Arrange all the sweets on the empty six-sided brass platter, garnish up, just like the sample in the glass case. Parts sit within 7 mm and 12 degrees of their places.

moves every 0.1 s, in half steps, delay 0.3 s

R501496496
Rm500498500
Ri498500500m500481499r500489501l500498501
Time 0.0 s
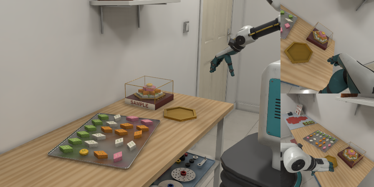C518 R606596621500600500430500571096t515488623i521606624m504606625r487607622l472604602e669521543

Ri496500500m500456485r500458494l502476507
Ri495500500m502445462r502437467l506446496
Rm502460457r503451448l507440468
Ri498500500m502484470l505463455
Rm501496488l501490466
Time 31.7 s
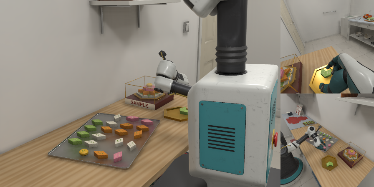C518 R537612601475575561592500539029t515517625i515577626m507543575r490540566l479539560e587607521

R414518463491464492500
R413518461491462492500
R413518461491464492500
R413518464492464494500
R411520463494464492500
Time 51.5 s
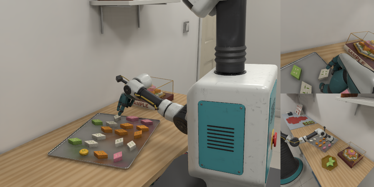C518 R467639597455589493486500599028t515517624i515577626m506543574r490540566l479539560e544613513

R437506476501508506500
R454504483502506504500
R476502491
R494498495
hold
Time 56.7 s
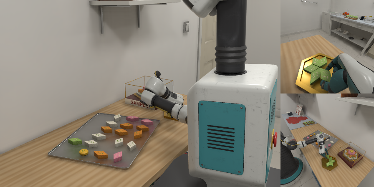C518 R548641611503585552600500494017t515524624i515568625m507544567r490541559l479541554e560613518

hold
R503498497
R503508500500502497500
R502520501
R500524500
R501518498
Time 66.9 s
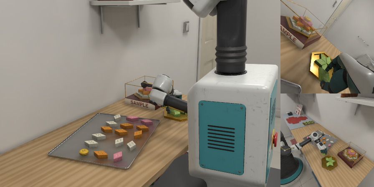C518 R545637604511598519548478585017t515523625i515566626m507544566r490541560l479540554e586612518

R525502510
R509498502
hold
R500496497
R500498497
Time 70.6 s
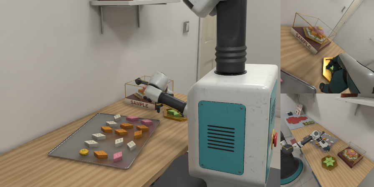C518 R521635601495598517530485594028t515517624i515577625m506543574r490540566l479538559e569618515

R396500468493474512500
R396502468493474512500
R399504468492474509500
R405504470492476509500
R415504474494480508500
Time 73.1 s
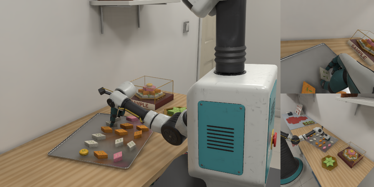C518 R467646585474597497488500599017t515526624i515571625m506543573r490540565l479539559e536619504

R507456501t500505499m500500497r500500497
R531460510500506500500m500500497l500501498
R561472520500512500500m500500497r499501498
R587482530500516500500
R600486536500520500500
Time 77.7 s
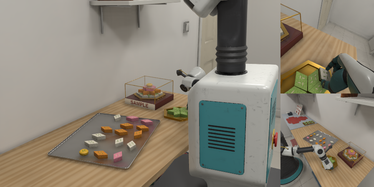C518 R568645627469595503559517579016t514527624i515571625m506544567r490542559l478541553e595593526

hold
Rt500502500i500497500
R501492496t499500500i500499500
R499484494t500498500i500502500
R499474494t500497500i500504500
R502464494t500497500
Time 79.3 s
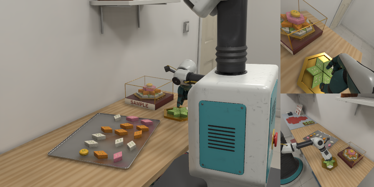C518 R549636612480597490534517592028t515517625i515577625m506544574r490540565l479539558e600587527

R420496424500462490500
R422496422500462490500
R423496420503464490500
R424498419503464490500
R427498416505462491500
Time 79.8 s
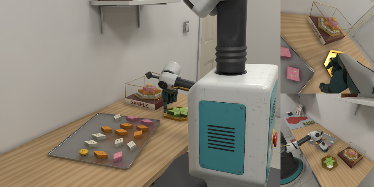C518 R528635592495599485502515599028t515517625i515577625m506543574r490540566l479539559e591602523

R430498416505462491500
R433498415506462492500
R437500414508462494500
R442500413509462492500
R448502413509462492500
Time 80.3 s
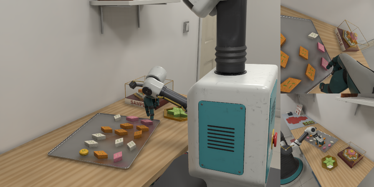C518 R509635571508599490470512595028t515517625i515577625m506543574r490540566l479539559e573621512

R452502414511464493500
R461504413512464495500
R469504412514464496500
R481504419514466496500
R490506427511470496500
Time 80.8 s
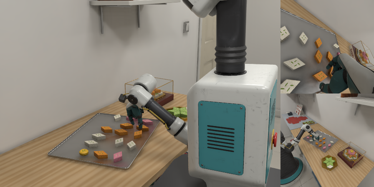C518 R494636546516599506438505578028t515517625i515577625m506543574r490540566l479539559e555635491

R499508442510476498500
R502508457507482498500
R502504476
hold
R500498497500500500500
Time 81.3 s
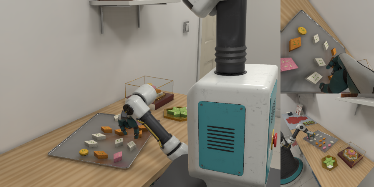C518 R492639530515597520420500561028t515517625i515577625m506543574r490540566l479539559e551641469

hold
R500500497
R500516497
R501532498
R501534498
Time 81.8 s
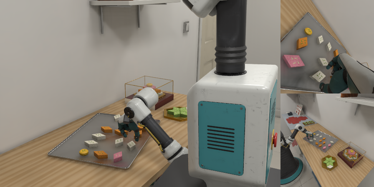C518 R492639529515597520420500560028t515517625i515577625m506543574r490540566l479539559e551642468

R501524498502500501500t500506500i500495500
R500512497
R500504497i500495500
Rt500505500i500495500
Rt500505500i500495500
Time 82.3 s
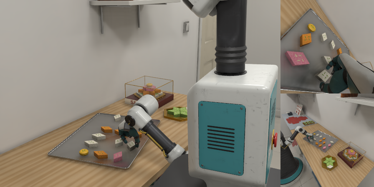C518 R492646529515597521420500560022t515521625i515574625m506543574r490540566l479539559e556643465

Rt500505500i500495500
Rt500502499i500498499
Rt501506498i501494498m500500498r500500498l500500498
Rm500500497r500500497l501500497
Rm500500497r500500497
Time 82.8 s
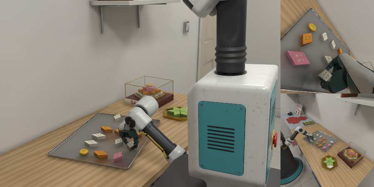C518 R492647529515597521420500560017t515525625i515570626m506543574r490540566l479539559e556643465

R500498500m500500497r500500497l501501497
Rm500500497r500500497
Rm500500497
Rm500500497r500501498l500501499
hold
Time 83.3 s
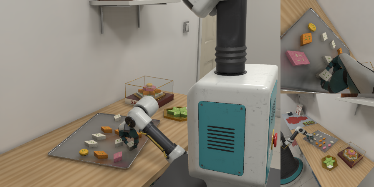C518 R492647530515597521420500560016t515526624i516570625m506543569r490540561l479540555e556643466

R500492497
R500484497
R500470497
R500458497
R496458505500494497500
R493472518501486493500
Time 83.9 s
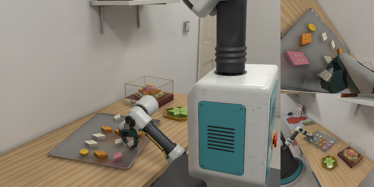C518 R492645530515597521420500560016t515526624i516570625m506543566r490541560l479541554e555643466

R492482532502476488500
R492488540499468486500
R496488549497464485500
R504488555497464485500
R514490561494464485500
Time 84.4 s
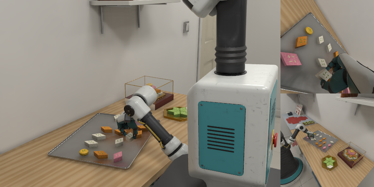C518 R490638536519595524411506546016t515526624i516570625m506543566r490541560l479541554e553639480

R525492567492466488500
R537492575491470490500
R550494581491474492500
R560494584490478497500
R568496587489482501500
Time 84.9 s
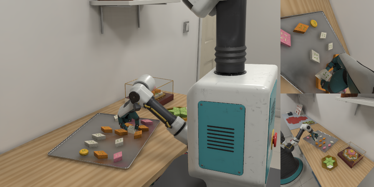C518 R495637554524594525403521515016t515526624i516570625m506543566r490541560l479541554e565626506

R571496587489488504500
R572496588492492506500
R573498587497498510500
R573500587498502512500
R573500587501504514500
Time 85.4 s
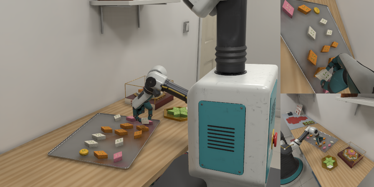C518 R510637575522596520402522499016t515526624i516570625m506543566r490541560l479541554e587603524

R573502587504506517500
R570504582507508516500
R564504574510510516500
R554506560510510513500
R543508546508508512500
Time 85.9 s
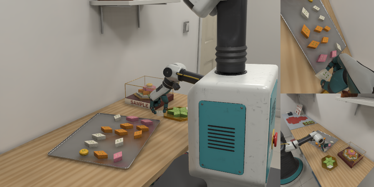C518 R529638599510598520401510502016t515526624i516570625m506543566r490541560l479541554e597587528

R527506527506506508500
hold
hold
hold
R501496496
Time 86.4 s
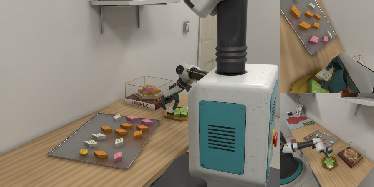C518 R540640613502597526400499509016t515526624i516570625m506543566r490541560l479541554e597586528

hold
R502502494502498501500
R504506493
R504510493500498500500
R501510496
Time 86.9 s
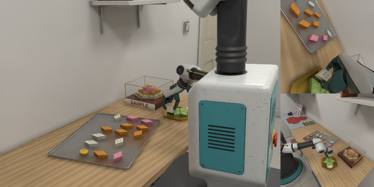C518 R540641613501596526400499509016t515526624i516570625m506543566r490541560l479541554e597586528

R501508496
R500502497501500498500
R497500497500500487500
R493502496498500475500
R491502495497500472500
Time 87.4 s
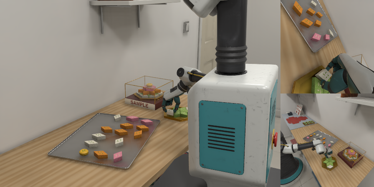C518 R541644613501596526400499508016t515526624i516570625m506543566r490541560l479541554e596588528

R493502496498500475500
R495500496500500484500
hold
hold
hold
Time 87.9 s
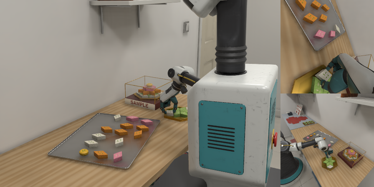C518 R539645613520595525402519508016t515525624i516570625m506543566r490541560l479541554e584596528

hold
R502494494
hold
hold
hold
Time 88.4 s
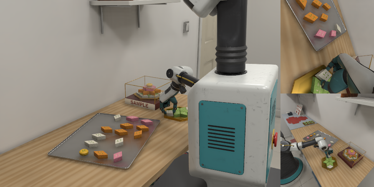C518 R540645613521595525402520508016t515526624i516570625m506543566r490541560l479541554e584596528

R501494496t500503500i500497500
R501492496t501500500i500499500
R501484496t500498500i500502500
R501476496t500497500i500503500
R501464496
R497458495t500496500i500503500m500500502r500500501l500500501
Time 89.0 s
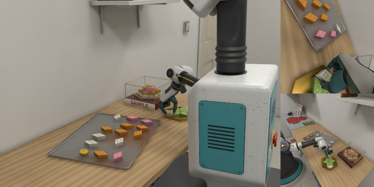C518 R540644613521595525402520508018t515524624i515571625m506543566r490541560l479541554e585595528

R471464491503496503500t500495500i500503500m500500505r500499503
R442476486505492504500t500495500i500503500m500500506r500499505l500500503
R416484482508488506500m500500505l500500502
R400488482508486509500
R396494481508484509500r500500502l500500502
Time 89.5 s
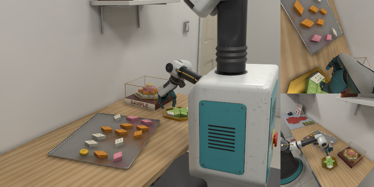C518 R531636611518594528402517504027t515518624i515576625m506543572r490540564l478541556e583595529

R396496481509484510500i500501500m500500501
R399498481511484509500l501498502
R396498481509486510500
R396500481509486510500l500499501
R399502481509486510500
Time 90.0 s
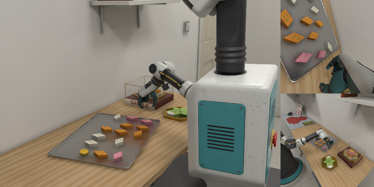C518 R503636608505593537401509491028t515517624i515577625m506543574r490540566l479540559e564601526

R406506482508486509500
R418506483506488508500
R433508486506490508500
R454508490505494507500
R477504494
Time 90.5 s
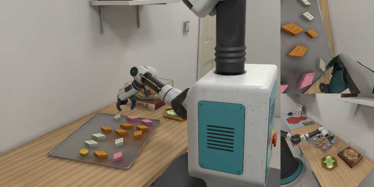C518 R479638604494590542402502480028t515517624i515577625m506543574r490540566l478539560e544601522

hold
hold
hold
hold
hold
R503512497502498501500
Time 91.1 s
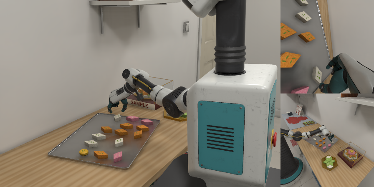C518 R473639603490589544403500478028t515517624i515577625m506543574r490540566l478539560e539599521

R503528497
R503530497
R501522496t500505500i500496500
R501510496
R502504494t500505500i500496500
Rt500504500i500496500
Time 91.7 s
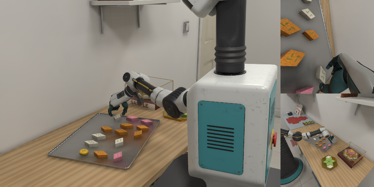C518 R473645604489589544403500477028t515517624i515577625m506543574r490540566l478539560e538599520

Rt500504500i500496500
R501494496t500504500i500496500
Rt500504500i500496500
R501494496t500501500i500499500
R501486496t500505499i500495499m500500498r500500498l500500498
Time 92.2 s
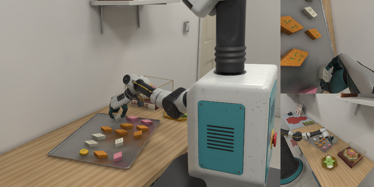C518 R473647604489589544403500477017t515525625i515570625m506543574r490540566l478539560e538600520

R501476496m500500497r500500497l501500497
R503464497t500507499i500493499m500500497
R507456498t500506499m500500497r500500497l501501497
R527460505500502500500m500500497r500500497
R554470513500506500500m500500497
R577480523498510499500m500500497r499501498l500501498
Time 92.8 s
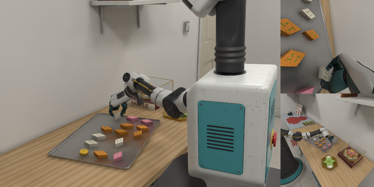C518 R473642604489589544403500477016t515525625i515569625m506543571r491540563l479539557e539599521

R589484527500512500500
R592488530500512500500
R594492528500512500500m500501499r500501499
R595492530500512500500
R594496528500512500500
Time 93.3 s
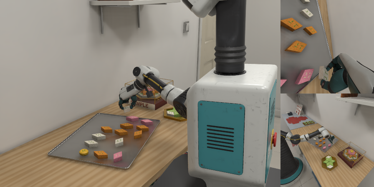C518 R492636610493589545401500485016t515525625i515569626m506543567r490541560l479541554e555602525

R594496531500512500500
R592498530500512500500
R594500528498512499500
R594504528498512499500
R585504526500510500500
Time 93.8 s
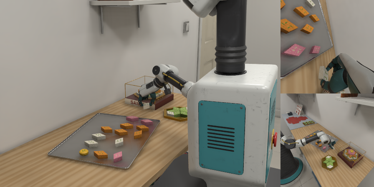C518 R515636619498589545400500495017t515525625i515569626m506544566r490541559l479541553e574598528

R576506521500510500500
R560508516500508500500
R544508510501506498500
R526504503
hold
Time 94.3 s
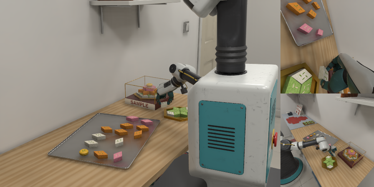C518 R537639627502590544400500505017t515525625i515569626m506544566r490541559l479541553e582592530

hold
hold
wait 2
R498494493
hold
hold
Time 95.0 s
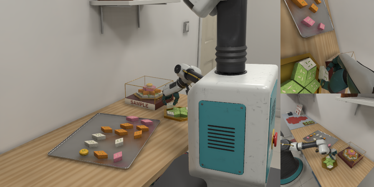C518 R541640628504590544400501507017t515525625i515569626m506544566r490541559l479541553e583592530

hold
R502500494500500503500t499506499i501494499
R504508493502498504500
R504512493
R501512493
R501508493
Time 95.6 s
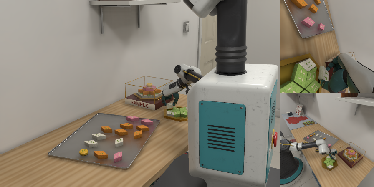C518 R541642628502589545400499506017t514525625i515569626m506544566r490541559l479541553e583592529

R502502494501500498500
R501500496499500486500
R495502496498500475500
R489502494497500472500
R492500494498500475500
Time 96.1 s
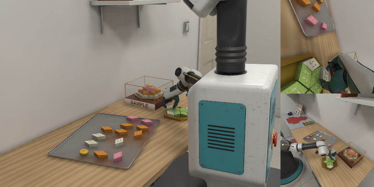C518 R542644628505589545400503506017t514525625i515569626m506544566r490541559l479541553e581593529

R495498493499500486500
hold
R502494494501500498500
Rt502506499
hold
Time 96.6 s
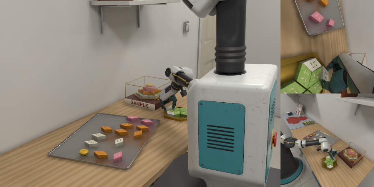C518 R540645628520588543402519506017t514525625i515569626m506544566r490541559l479541553e570594530

Rt501505499i501496499
Rt499502500i500499500
R502492494t499499500i500501500
R502484494t499497500i500503500
R502474494t500495500i500505500
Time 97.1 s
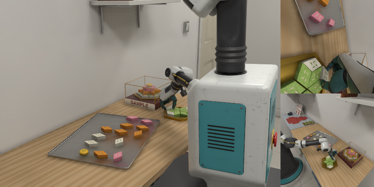C518 R540645628520588543402520505018t514525625i515570626m506544566r490541559l479541553e570594530

R502464494t501495500m500499504r500500502l500499502
R499458492500502500500t501495500i500503500m500500506r500498503
R485466480499506502500t501496500i500503500m500500506r500498503
R470478467495510503500i500502500m500500504r500499503l500500502
R454488452492516504500
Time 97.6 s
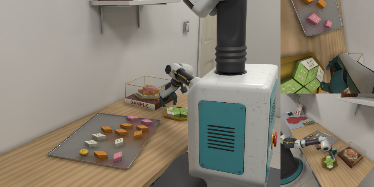C518 R540639628520588543402520506025t514519625i515575626m506544569r490541561l478540555e573593530

R443490440492520506500m500500502r500500502l500500502
R435492431492522506500r500500502l500500502
R432490425491524508500
R429492420488526508500r500501501
R431492417488528508500l501499501
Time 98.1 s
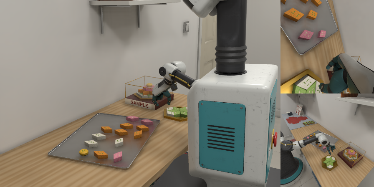C518 R528636615523591535403517519029t515517625i515577626m506544574r490539565l478540558e579599527

R433494415490528509500
R434496414491526511500
R436496411491526511500
R439496410491528511500
R440498409491528511500
